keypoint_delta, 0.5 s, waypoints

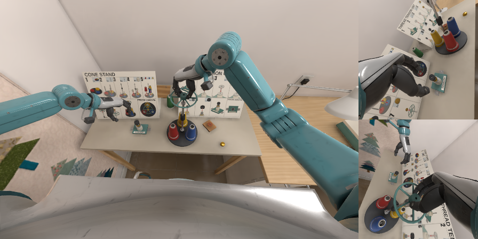R 18 351 354, 0 100 0, -84 0 54, 22, tips 15 27 124, 24 63 125, 6 64 125. L -282 482 344, 0 100 0, -68 0 -73, 52, tips 15 -13 125, 23 -80 126, 6 -81 125. Base. Head 3 56. Camera 1533, 0 83 55, 100 0 0

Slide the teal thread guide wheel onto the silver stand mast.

R500508500487500508512500492t499510498i500497499m500494498 L500500500503500504497500497t500500500i500500500m500500500 B500500500
